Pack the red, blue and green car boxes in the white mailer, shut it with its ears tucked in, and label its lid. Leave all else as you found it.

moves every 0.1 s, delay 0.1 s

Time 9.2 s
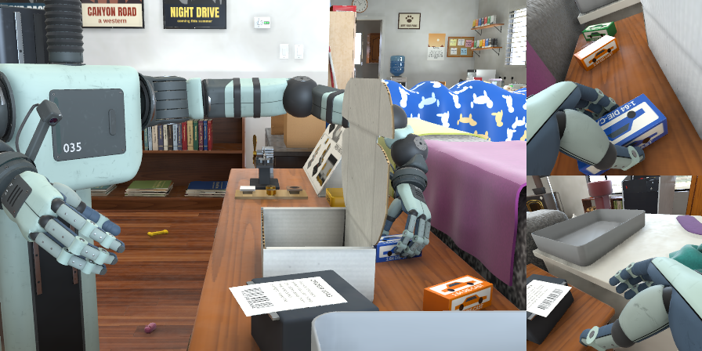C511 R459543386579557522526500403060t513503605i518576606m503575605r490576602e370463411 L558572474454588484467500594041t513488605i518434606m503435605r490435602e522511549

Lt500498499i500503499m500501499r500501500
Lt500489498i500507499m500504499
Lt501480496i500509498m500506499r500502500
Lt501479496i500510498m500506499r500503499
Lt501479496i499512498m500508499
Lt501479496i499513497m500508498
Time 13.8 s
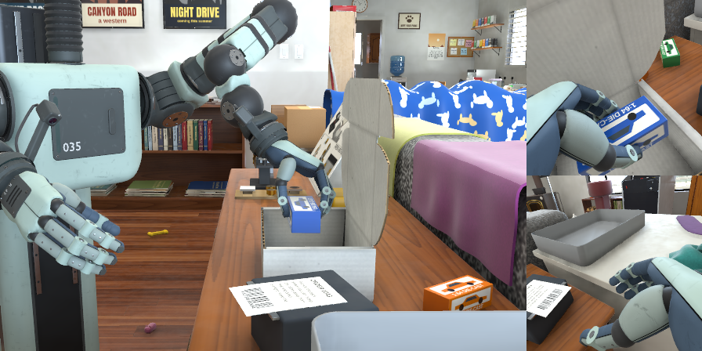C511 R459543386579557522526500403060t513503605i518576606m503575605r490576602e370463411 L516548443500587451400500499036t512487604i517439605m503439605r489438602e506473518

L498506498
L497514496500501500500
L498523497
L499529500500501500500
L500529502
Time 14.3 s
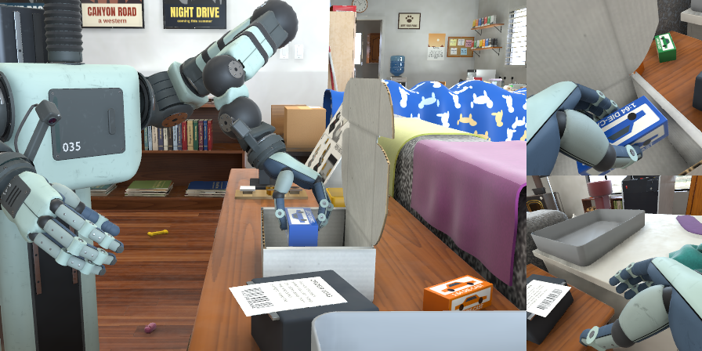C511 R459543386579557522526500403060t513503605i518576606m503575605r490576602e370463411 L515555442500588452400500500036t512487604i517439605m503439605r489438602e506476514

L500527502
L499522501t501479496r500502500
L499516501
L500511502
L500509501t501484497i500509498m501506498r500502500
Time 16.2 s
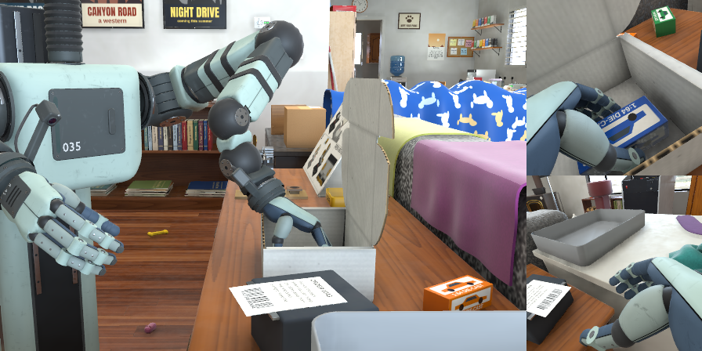C511 R459543386579557522526500403060t513503605i518576606m503575605r490576602e370463411 L515571442499587452400500501048t512491605i517431606m503430605r489430602e509485508

L500498501
L500489501e501497505
L499477501
L499466501
R499499501 L499460501t500502500i500498500m500498500r500498500
L500457502t500505500i500494500m500495500r500495500
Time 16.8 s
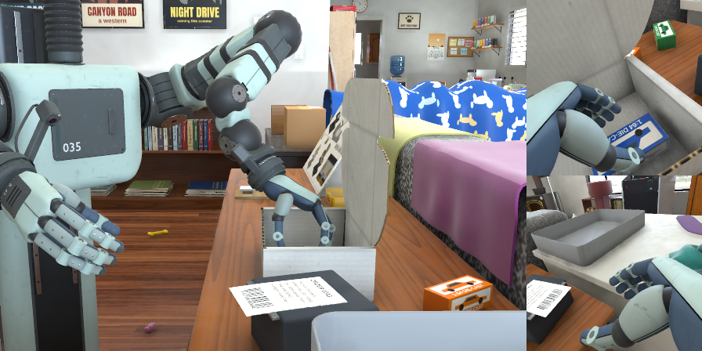C511 R459543386579557522526500404060t513503605i518576606m503575605r490576602e370463411 L515560442500587451400500501048t512491605i517431606m503430605r489430602e508480512

L501456505499501500500t500506500m500494500r500494500
L502456512497503499500e500483533
L502454518496505498500e502486542
L502453521496505498500e501488545
L502453522496505498500
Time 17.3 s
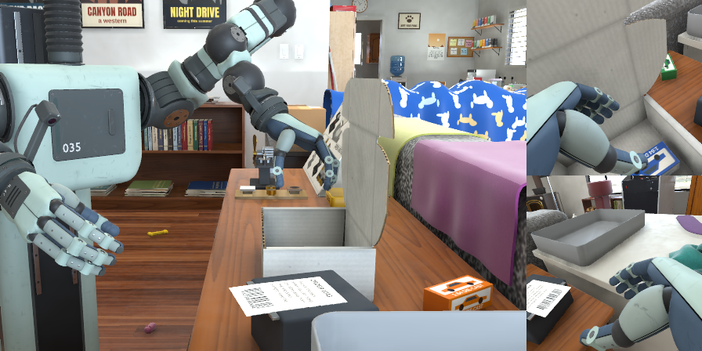C511 R459543386579557522526500404060t513503605i518576606m503575605r490576602e370463411 L516535448499585448400502506060t512497605i517425606m503424605r489424602e506469528

L502454521496506498500
L503453521496506498500
L503453521496505497500
L503453521495505497500
L505454521495505498500
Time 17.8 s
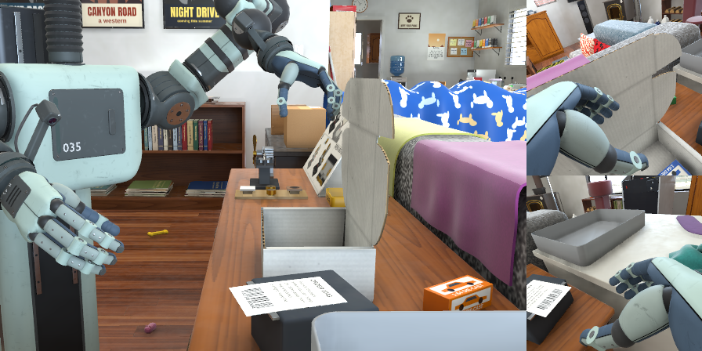C511 R459543386579557522526500404060t513503605i518576606m503575605r490576602e370463411 L518509459497581441402508516060t512497605i517425606m503424605r489424602e504466553

L510456522495504499500
L522465521495501501500e503516524
L534474521494499503500e506519519
L543489518493496505500e507520515
L546499516493494506500e508519510
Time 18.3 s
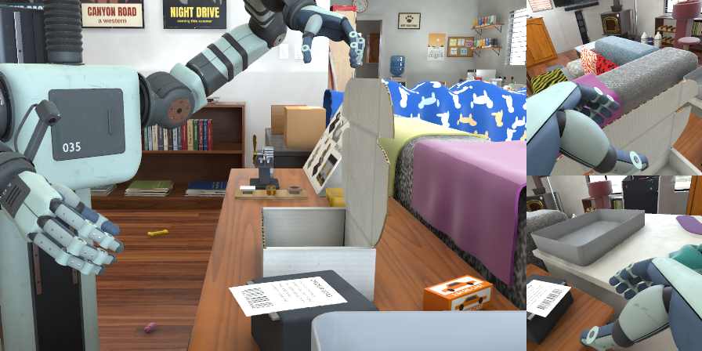C511 R459543386579557522526500403060t513503605i518576606m503575605r490576602e370463411 L530489471494574433402508517060t512497605i517425606m503424605r489424602e504472569

L548504514494493506500
L548505514494493506500
L547507515494493506500
L544511517494494506500
L533522521494496505500
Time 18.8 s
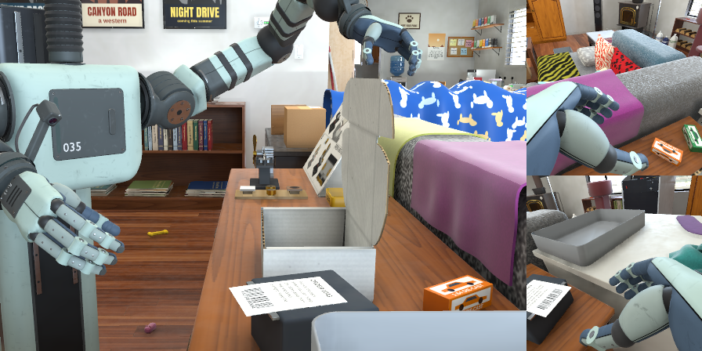C511 R459543386579557522526500403060t513503605i518576606m503575605r490576602e370463411 L557492478494565424400496505060t512497605i517425606m503424605r489424602e508481573

L519533524495500503500
L502539525496503500500
L489542524498505498500
L484541523498506498500
L483542522498507498500
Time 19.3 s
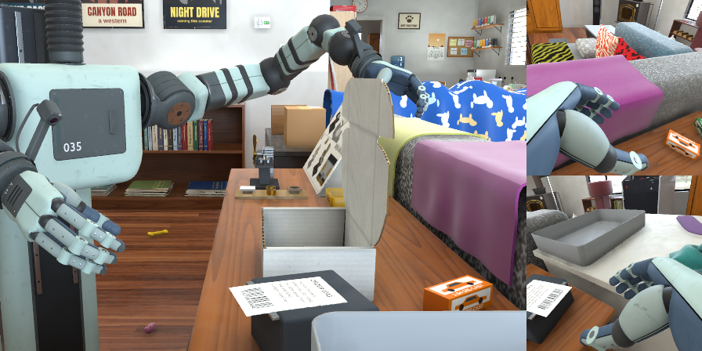C511 R459543386579557522526500404060t513503605i518576606m503575605r490576602e370463411 L562512491489560420401494509060t512497605i517425606m503424605r489424602e508500584

L483542522498507498500
L483541522498507498500
L483540521499506498500
L484538520499506498500
L488528515499505498500
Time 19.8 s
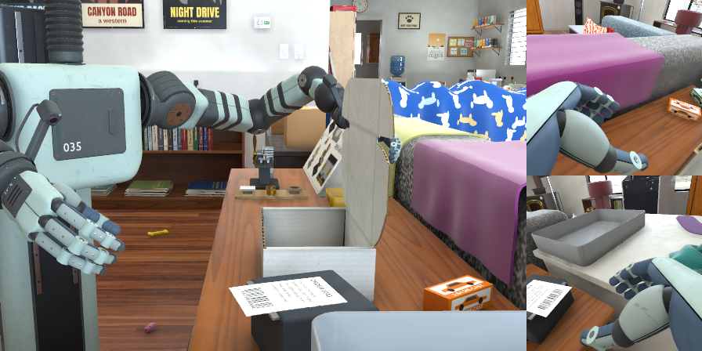C511 R459543386579557522526500403060t513503605i518576606m503575605r490576602e370463411 L554535503482558420402498521060t512497605i517425606m503424605r489424602e497526596

L492519510499503499500
L495509505
L498502502
hold
L499499500
hold
R500499500
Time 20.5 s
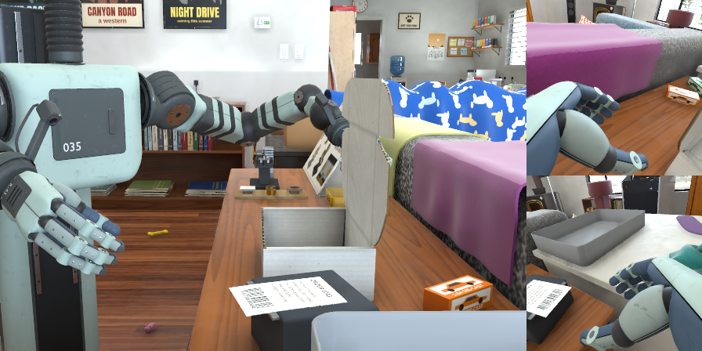C511 R459543386579557522526500403060t513503605i518576606m503575605r490576602e370463411 L551543507479557421403500525060t512497605i517425606m503424605r489424602e491534599

R502498498499500500500e496504496
R504496494498499500500e490510492
R505493490497499499500e486514490
R505489486496500499500e482518489
R504485481495501499500e477522488
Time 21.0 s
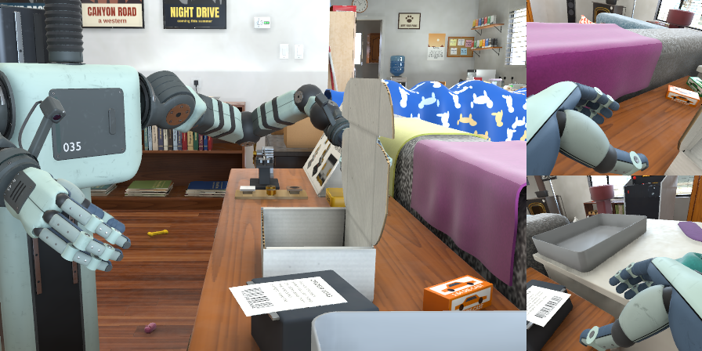C511 R461541383579558520527496404060t513503605i518576606m503575605r490576602e366467408 L551543507479557421403500525060t512497605i517425606m503424605r489424602e491534599

R501481474495502499500e475526488
R495477466495505498500e472530489
R485475459496507498500e469533491
R474475455497509499500e468535494
R463475451498511500500e468536498
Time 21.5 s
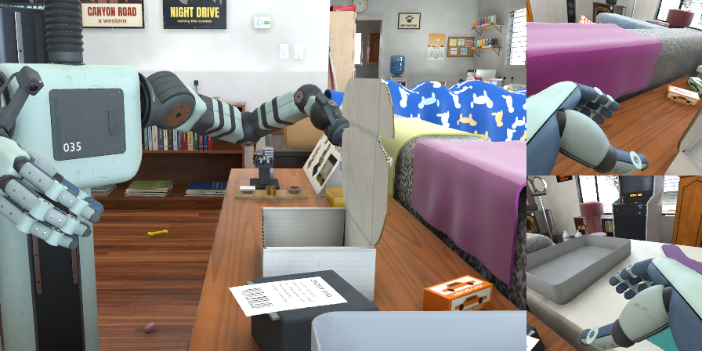C511 R458529364582557509519488403060t513503605i518576606m503575605r490576602e351482403 L551543507479557421403500525060t512497605i517425606m503424605r489424602e491534599

R452480451501513500500e469537502
R443485454503513500500e470536505 Le501496501
R438491461504513500500e473532508
R437496468505512500500e476528510
R441501475506510500500e479525511
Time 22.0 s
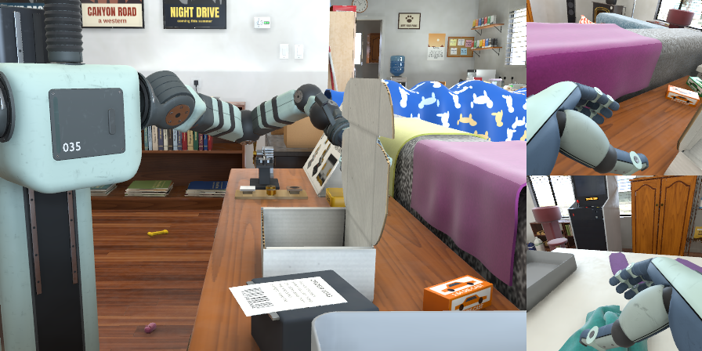C511 R429521340582557492496492400060t513503605i518576606m503575605r490576602e334502405 L551543507479557421403500525060t512497605i517425606m503424605r489424602e491533599

R450504483505508500500
R461504490504506500500
R473502494503504500500
R487501498
R496500500500501500500
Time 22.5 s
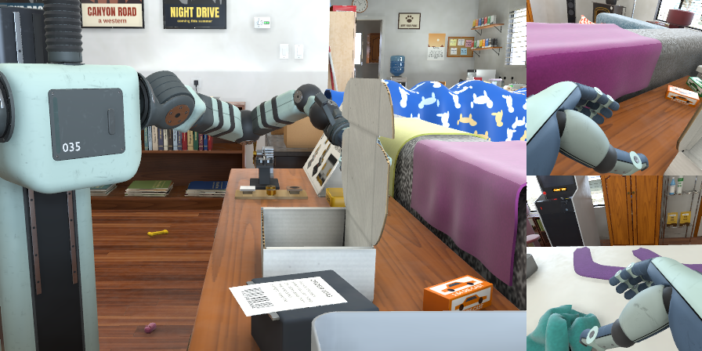C511 R407523332581558487484500401060t513503605i518576606m503575605r490576602e326513410 L551543507479557421403500525060t512497605i517425606m503424605r489424602e491534599

hold
hold
hold
B500498504
B500496512
B500493521
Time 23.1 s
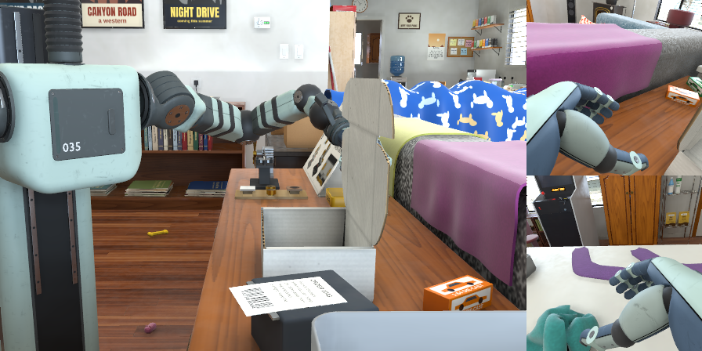C511 R407523332581558486484500401060t513503605i518576606m503575605r490576602e326513409 L551543507480557420403500524060t512497605i517425606m503424605r489424602e490534599

B500489530
B500486539
B500484546
B501481553
B501479560
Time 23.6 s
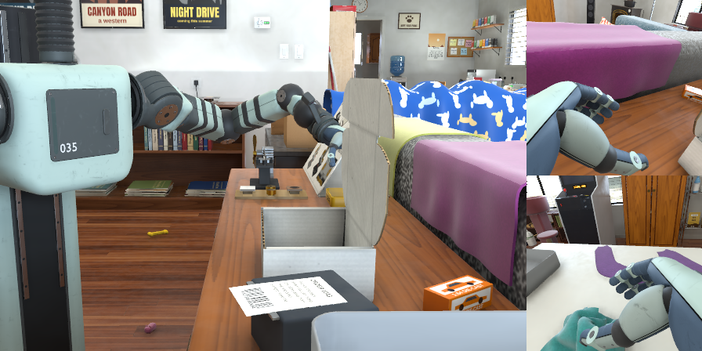C511 R426523330582558497496500400060t513503605i518576606m503575605r490576602e335513396 L546543522490557419401500512060t512497605i517425606m503424605r489424602e475534606

B501477566
B501476571
B501474574
B502473577
B502473578
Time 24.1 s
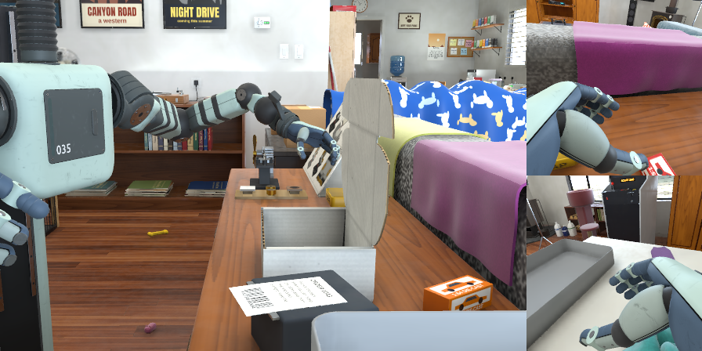C511 R465523333580558518522500402060t513503605i518576606m503575605r490576602e360513374 L532543550511557419401500486060t512497605i517425606m503424605r489424602e441534612

R500500500 B502472580
B501472580
B501473577
B501474575
B501475571
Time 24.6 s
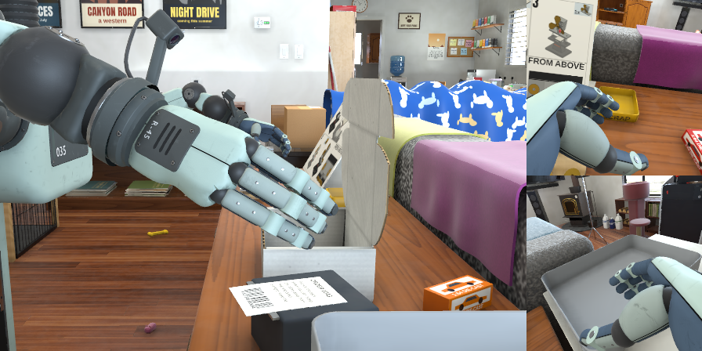C511 R508523349571558541551500414060t513503605i518576606m503575605r490576602e396513357 L506543576535557426410500457060t512497605i517425606m503424605r489424602e401534608

B501477566
B501479562
B501481556
B501483548
B500486540
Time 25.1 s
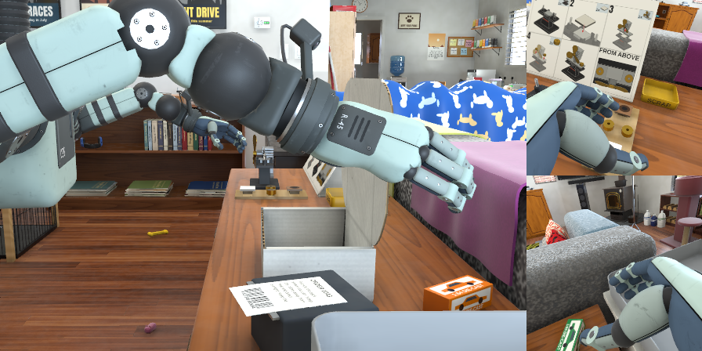C511 R539523372558558557570500429060t513503605i518576606m503575605r490576602e428513351 L480543591553557437424500436060t512497605i517425606m503424605r489424602e370534596

B500489533
B500492524
B500495514
B500498505
hold
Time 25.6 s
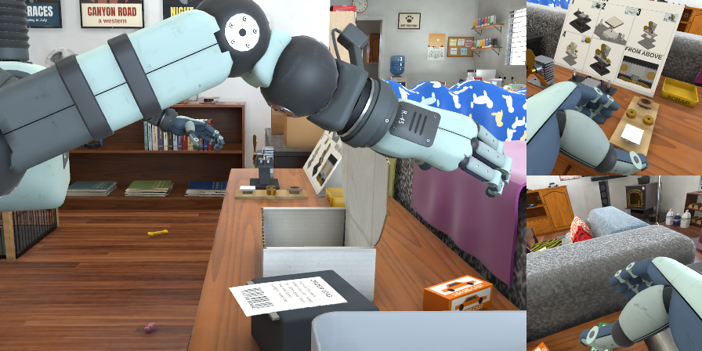C511 R550523385551558564578500437060t513503605i518576606m503575605r490576602e443513351 L468543596559557443431500427060t512497605i517425606m503424605r489424602e358534588

hold
R500502501495495499500
R501506501491491498500
R502508502489489497500
R502507502488487497500
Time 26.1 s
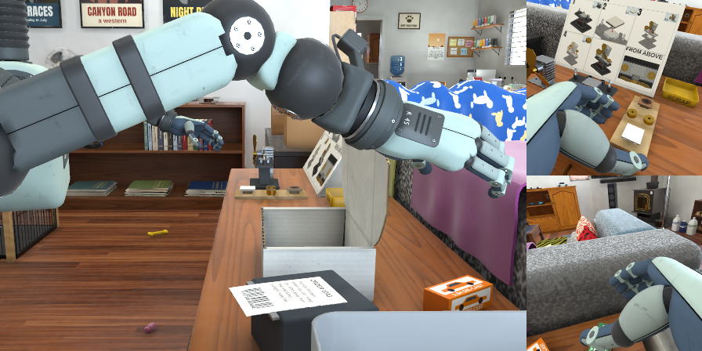C511 R551524385548561563582495443060t513503605i518576606m503575605r490576602e443513351 L468543596559557443431500427060t512497605i517425606m503424605r489424602e357534588

R502507502487487497500
R502508502487487497500
R502508503487487497500
R501508503487487498500
R501507503487487498500
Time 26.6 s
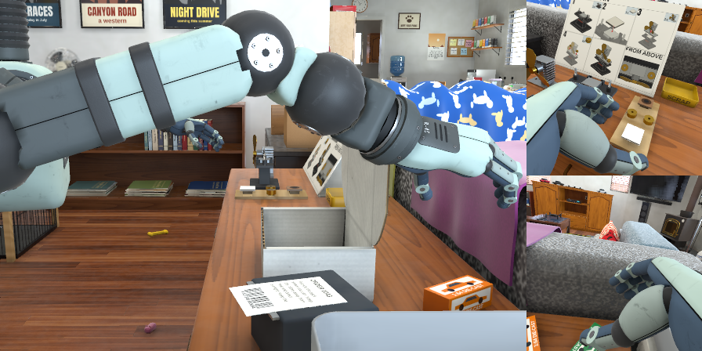C511 R552529386536574557593479469060t513503605i518576606m503575605r490576602e445511352 L468543596559557444431500427060t512497605i517425606m503424605r489424602e358534588

R502507503487488497500
R502508502488488497500
R502508503488487497500
R501508503487487497500
R501508503487487497500
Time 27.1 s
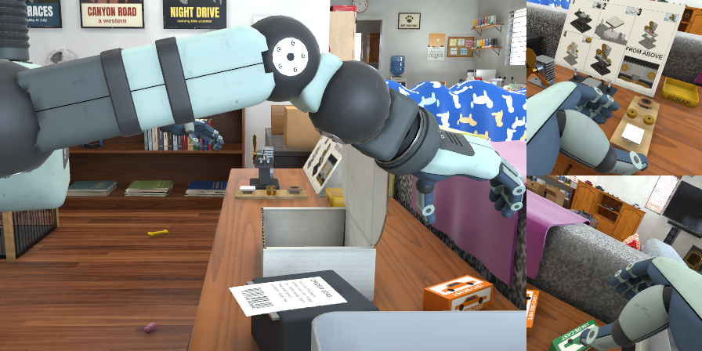C511 R553535387527585545596471499060t513503605i518576606m503575605r490576602e448507354 L468543596559557444431500427060t512497605i517425606m503424605r489424602e358534588

R502508503487487497500
R502508503488487497500
R501508503488488498500
R501509503487488498500
R501508504487487497500
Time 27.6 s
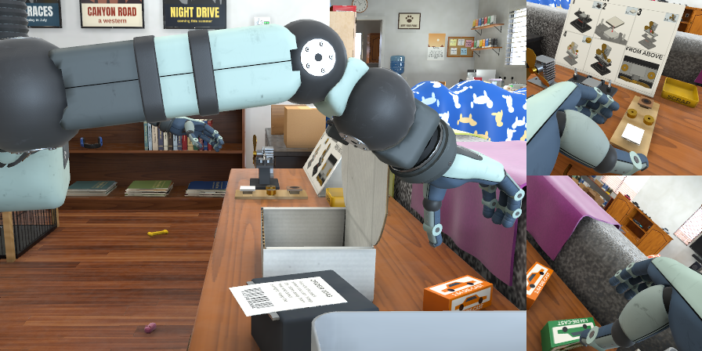C511 R554540388522593529591470529060t513503605i518576606m503575605r490576602e453503357 L468543596559557444431500427060t512497605i517425606m503424605r489424602e357534588

R501508504487487497500
R501508503487487497500
R501509503487487497500
R501509503488488497500
R501508503488488498500
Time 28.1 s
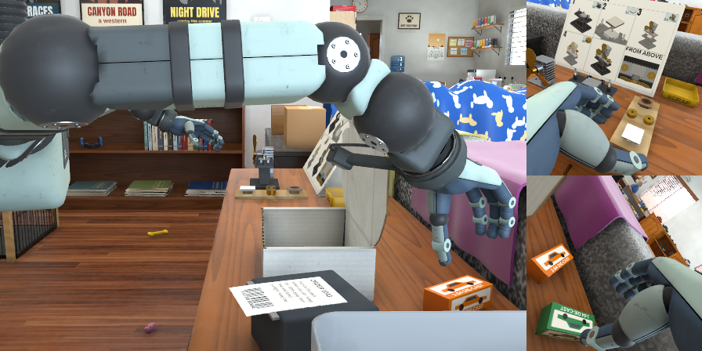C511 R555545390522597511578476558060t513503605i518576606m503575605r490576602e458499361 L468543596559557444431500427060t512497605i517425606m503424605r489424602e357534588

R501508503487487498500
R500509504487487497500
R500509503487487497500
R500508503488487497500
R501508503489489497500
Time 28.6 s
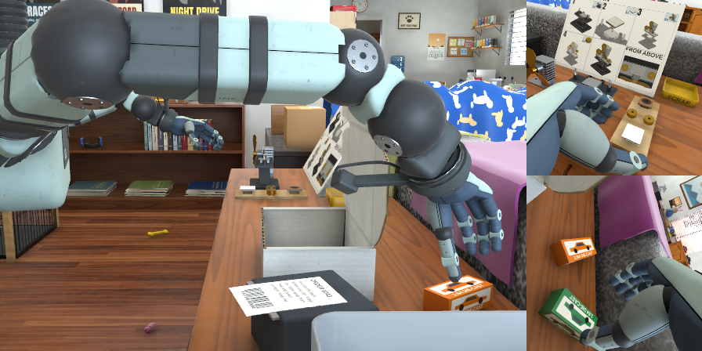C511 R556550391526596493560490580060t513503605i518576606m503575605r490576602e463495366 L468543596559557444431500427060t512497605i517425606m503424605r489424602e357534588

R500507502491491498500
R500503501494495499500
hold
R499499500500500500500
hold
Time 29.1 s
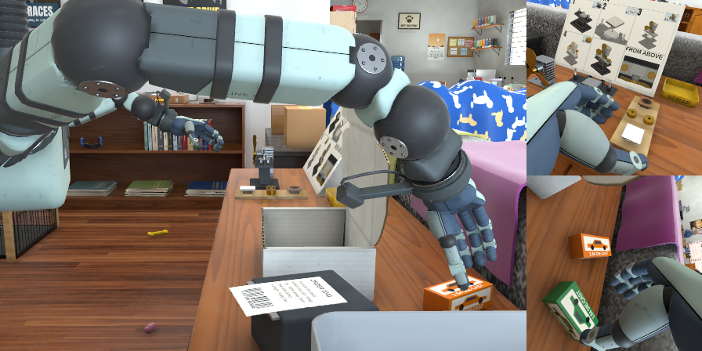C511 R557553392530594483548500588060t513503605i518576606m503575605r490576602e466493369 L468543596559557443431500427060t512497605i517425606m503424605r489424602e357534588

R500501500
R504506501
R509512501500499500500
R512518501
R512522500
R509524499501500499500
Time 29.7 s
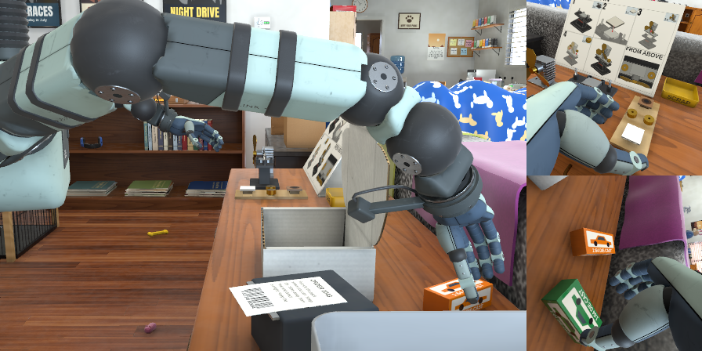C511 R561558392530594483547501588060t513503605i518576606m503575605r490576602e469495372 L468543596559557443431500427060t512497605i517425606m503424605r489424602e357534588

R507524497
R505520496
R504517497
R502514498
R501511499
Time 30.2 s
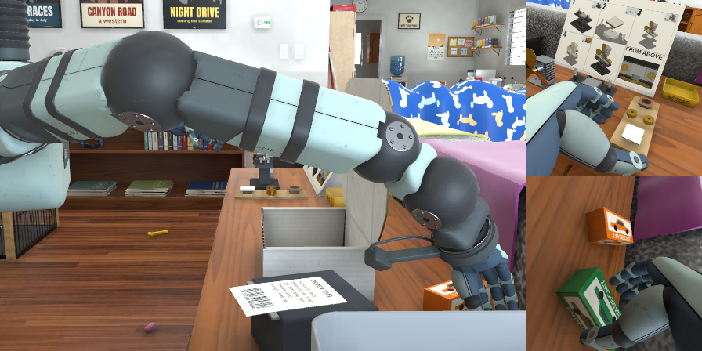C511 R565571391530594484547500588060t513503605i518576606m503575605r490576602e474501375 L468543596559557444431500427060t512497605i517425606m503424605r489424602e357534588

R501506499
hold
hold
Rm500498500r500498500
R499499500t500503500i500496500m500495500r500495500
Rt500507500i500493500m500492500r500492500
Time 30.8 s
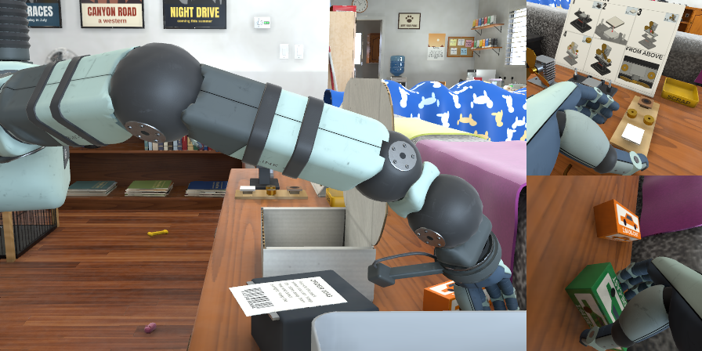C511 R566574390530594484547499588060t513503605i518576606m503575605r490576602e475503376 L468543596559557443431500427060t512497605i517425606m503424605r489424602e357534588

Rt500510500i500490500m500490500r500490500
Rt500510500i500489500m500489500r500489500
Rt500509500i500493500m500495500r500495500
Rt500498500i500495500m500499500r500495500
Rt500503499i500497499m500499499r500499500
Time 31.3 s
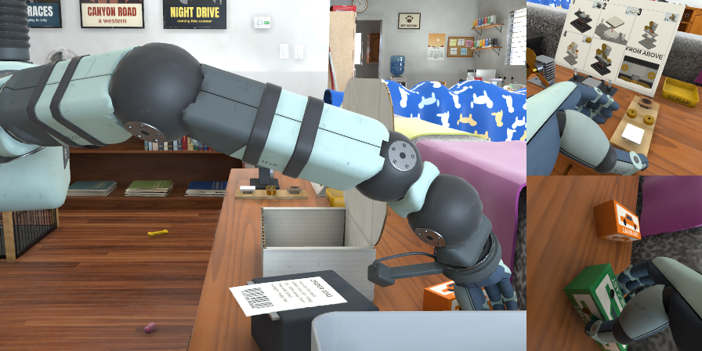C511 R566574391530594484547499588039t513512605i518564606m503563606r490563602e475503376 L468543596559557443431500427060t512497605i517425606m503424605r489424602e357534588

Rt500511498i500493499m500496499r500498500
Rt501521496i500491498m500494499r500498499
Rt501521496i500490498m500494499r500497499
Rt501522495i499488497m500492498
Ri499487497
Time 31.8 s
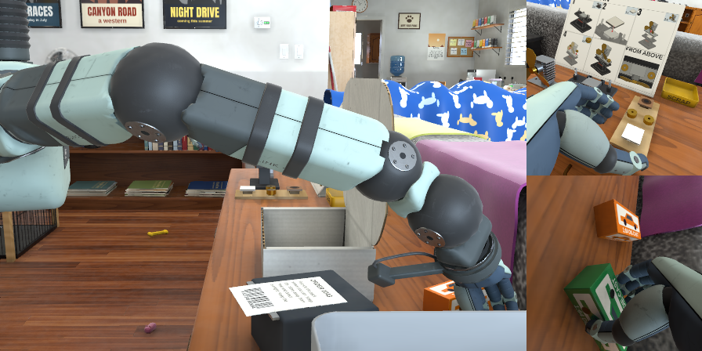C511 R566574391530594484547499588037t513513604i518562605m503562605r489562602e475503376 L468543596559557443431500427060t512497605i517425606m503424605r489424602e357534588

hold
Rt501521496
hold
hold
R499499500
R500499501
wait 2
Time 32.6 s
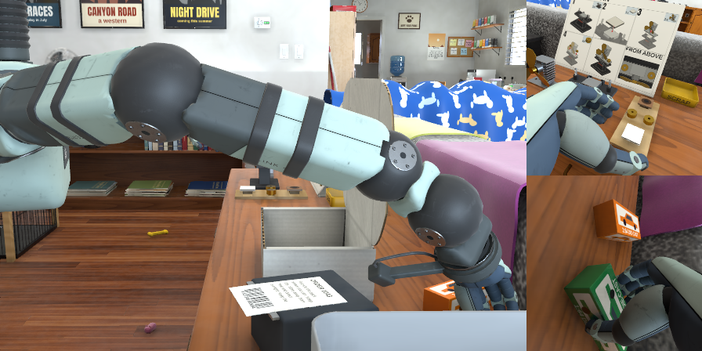C511 R566574391530594484547499588037t513513605i517562605m503562605r489562602e475503376 L468543596559557443431500427060t512497605i517425606m503424605r489424602e357534588

Rt500521495
hold
R498493500
R498482500
R492473500500502500500
R480469501501507501500e479485480
R468470501501511501500t499521496i500488498
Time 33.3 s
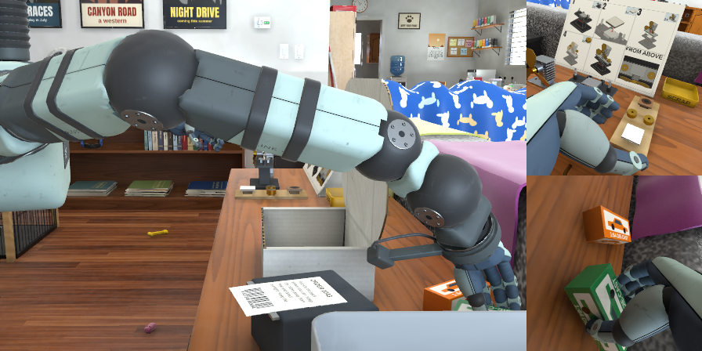C511 R565568391530594484548499588037t513513604i517562605m503562605r489562602e473499374 L468543596559557443431500427060t512497605i517425606m503424605r489424602e357534588

R459472502501514500500
R455475504501515501500
R453476505500514501500
R453480507500512500500
R452484511500510498500
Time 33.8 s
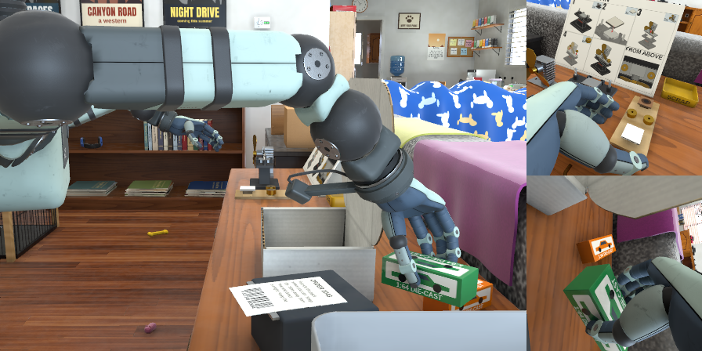C511 R543553393525594478569499573037t512513605i517562606m503562605r489562602e453499358 L467543596559557443431500427060t512497605i517425606m503424605r489424602e357534588

R458487515500509498500
R468489521499510501500
R478492529499511504500e514473510
R485494539499510504500
R490497546499508503500
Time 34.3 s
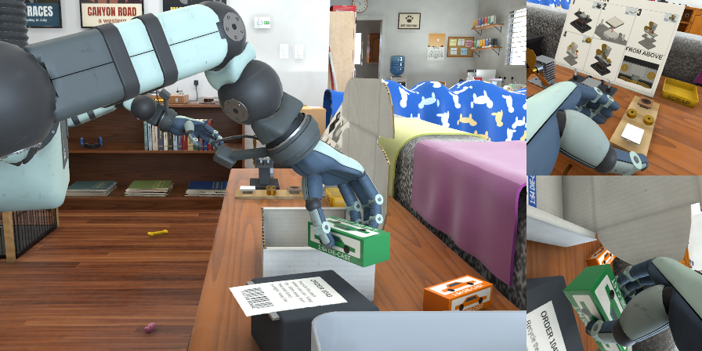C511 R523546403521594473581499558037t512513605i517562606m503562605r489562602e449502355 L467543596560557444431500427060t512497605i517425606m503424605r489424602e358533588

R493499549499505501500
R494502551500503500500
R496504551501502499500
R495510549501503496500
R490518545501507491500
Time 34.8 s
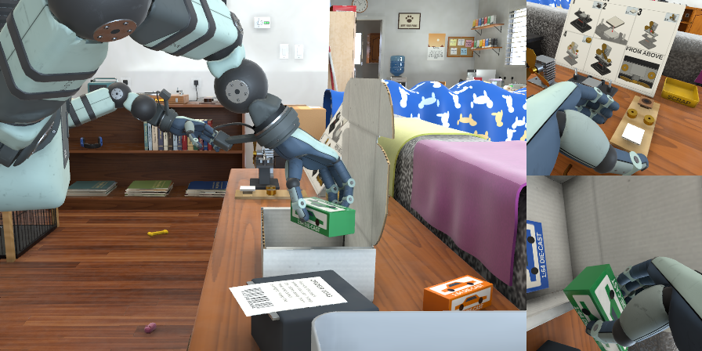C511 R520546430517594469587501550037t512513605i517562606m503562605r489562602e465479375 L468543596559557444431500427060t512497605i517425606m503424605r489424602e357533588

R488522542502508490500
R491520542502507492500e516481584
R499510541502503497500e506486566
R511493537501497505500
R516485528500493510500
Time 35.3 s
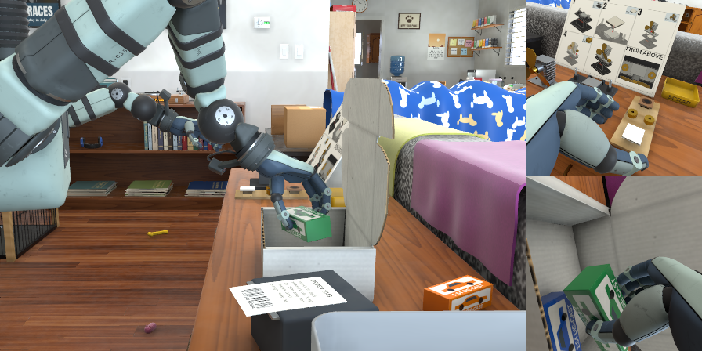C511 R517556454526591468591489540037t512513605i517562606m503562605r489562602e476468413 L468543596560557443431499427060t512497605i517425606m503424605r489424602e357534588

R515485518500493509500
R509490511501495506500
R503495505
hold
hold
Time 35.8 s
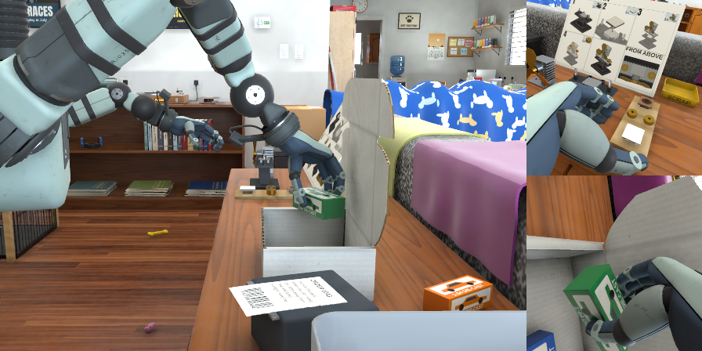C511 R523550464516594470588500548037t512513605i517562606m503562605r489562602e476468413 L468543596559557443431500427060t512497605i517425606m503424605r489424602e357534588

hold
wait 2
R500500498
R500500497
R499500498
hold
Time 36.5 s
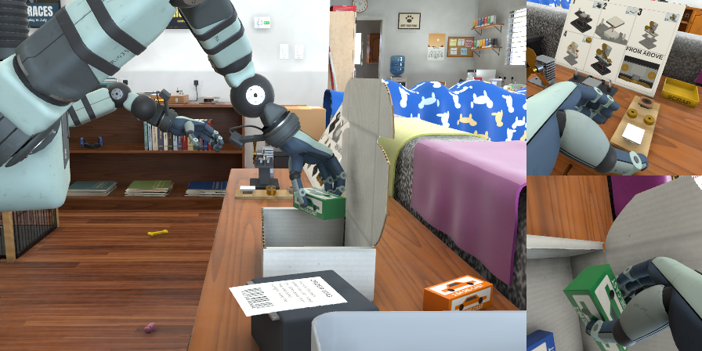C511 R523550464516594470588500548037t512513605i517562606m503562605r489562602e476468412 L468543596559557443431500427060t512497605i517425606m503424605r489424602e357534588

hold
R499510501500497500500
R499522502499495500500
R499532501
R500536500
R500532499e513521506
